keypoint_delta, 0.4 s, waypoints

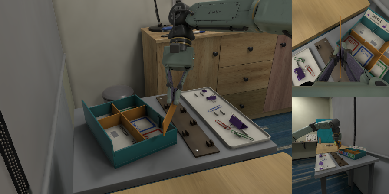R 62 321 605, -18 81 -56, -95 0 31, 2. Base. Camera 441, -2 46 89, 100 5 0

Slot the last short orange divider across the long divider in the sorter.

R467499479435500529453500541 B500500500
